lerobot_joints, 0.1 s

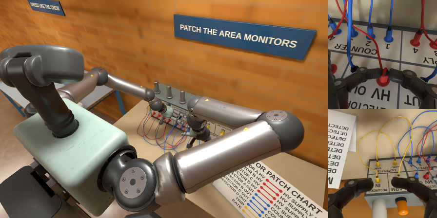R joints 110 43 -119 126 -65 -17 80, 502 -195 322, 34 1 -94, 0 100 1, 26, tips 0 -23 129, 23 103 128, 0 21 131, -23 103 129. L joints 83 26 -119 83 -31 -25 51, 685 111 172, 54 -14 -83, 5 99 -13, 8, tips 0 18 130, 23 -87 141, 0 -8 132, -23 -88 141. Torso joints 927. Base. Camera -29 -425 1071, 56 48 -68, 59 -80 -9
{"right_j1.pos": 109.8, "right_j2.pos": 43.0, "right_j3.pos": -119.4, "right_j4.pos": 126.3, "right_j5.pos": -65.1, "right_j6.pos": -17.5, "right_j7.pos": 80.0, "right_grip.pos": 20, "right_thumb_x.pos": 0.0, "right_thumb_y.pos": -22.7, "right_thumb_z.pos": 129.1, "right_index_x.pos": 23.0, "right_index_y.pos": 103.0, "right_index_z.pos": 128.5, "right_middle_x.pos": 0.0, "right_middle_y.pos": 20.9, "right_middle_z.pos": 130.7, "right_ring_x.pos": -23.0, "right_ring_y.pos": 102.6, "right_ring_z.pos": 129.1, "left_j1.pos": 83.1, "left_j2.pos": 25.8, "left_j3.pos": -119.0, "left_j4.pos": 82.8, "left_j5.pos": -30.8, "left_j6.pos": -25.0, "left_j7.pos": 50.9, "left_grip.pos": 6, "left_thumb_x.pos": 0.0, "left_thumb_y.pos": 17.5, "left_thumb_z.pos": 129.8, "left_index_x.pos": 23.0, "left_index_y.pos": -87.3, "left_index_z.pos": 141.0, "left_middle_x.pos": 0.0, "left_middle_y.pos": -7.9, "left_middle_z.pos": 132.2, "left_ring_x.pos": -23.0, "left_ring_y.pos": -88.0, "left_ring_z.pos": 140.6, "t1.pos": 926.6, "forward.pos": 0.0, "left.pos": 0.0, "turn_left.pos": 0.0}

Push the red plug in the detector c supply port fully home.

{"right_j1.pos": 109.7, "right_j2.pos": 43.0, "right_j3.pos": -119.5, "right_j4.pos": 126.2, "right_j5.pos": -65.0, "right_j6.pos": -17.4, "right_j7.pos": 79.8, "right_grip.pos": 21, "right_thumb_x.pos": 0.0, "right_thumb_y.pos": -22.7, "right_thumb_z.pos": 128.9, "right_index_x.pos": 23.0, "right_index_y.pos": 103.6, "right_index_z.pos": 127.9, "right_middle_x.pos": 0.0, "right_middle_y.pos": 20.6, "right_middle_z.pos": 130.6, "right_ring_x.pos": -23.0, "right_ring_y.pos": 103.1, "right_ring_z.pos": 129.4, "left_j1.pos": 83.1, "left_j2.pos": 25.1, "left_j3.pos": -118.6, "left_j4.pos": 81.7, "left_j5.pos": -31.1, "left_j6.pos": -24.5, "left_j7.pos": 50.9, "left_grip.pos": 0, "left_thumb_x.pos": 0.0, "left_thumb_y.pos": -3.1, "left_thumb_z.pos": 115.7, "left_index_x.pos": 23.0, "left_index_y.pos": -85.0, "left_index_z.pos": 142.0, "left_middle_x.pos": 0.0, "left_middle_y.pos": 21.8, "left_middle_z.pos": 106.2, "left_ring_x.pos": -23.0, "left_ring_y.pos": -89.5, "left_ring_z.pos": 139.6, "t1.pos": 926.6, "forward.pos": 0.0, "left.pos": 0.1, "turn_left.pos": 0.0}
